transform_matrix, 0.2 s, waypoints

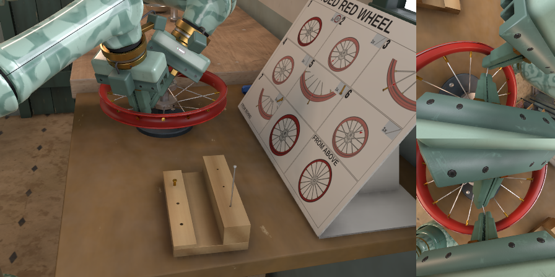R 540 131 75, 3 34 -94, 100 -7 0, 3. L 543 167 80, -43 -40 -81, -87 -5 49, 0. Base. Camera 806 -490 406, -19 84 -50, 97 24 3
right matrix: 0.067 0.997 0.026 0.540 0.936 -0.072 0.344 0.131 0.345 0.001 -0.939 0.075; gripper: 0.003
left matrix: 0.233 -0.873 -0.429 0.543 -0.915 -0.047 -0.401 0.167 0.330 0.486 -0.809 0.080; gripper: 0.000
base: 0.000 0.000 0.000

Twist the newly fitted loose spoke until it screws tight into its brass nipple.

right matrix: 0.067 0.997 0.027 0.540 0.937 -0.073 0.342 0.130 0.343 0.002 -0.939 0.075; gripper: 0.000
left matrix: 0.096 -0.966 -0.241 0.543 -0.915 0.009 -0.402 0.167 0.391 0.259 -0.883 0.080
